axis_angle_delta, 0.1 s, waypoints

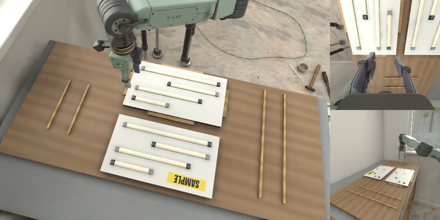R 669 48 170, 0 0 -100, 100 8 0, 50. Base. Camera 971 246 737, -36 -9 -93, -31 95 3

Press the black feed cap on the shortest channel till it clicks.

position: -1.6 -0.1 4.4; rotation: 0.85 0.51 0.12 0.4; gripper: 10.3
base: 0.0 0.0 0.0
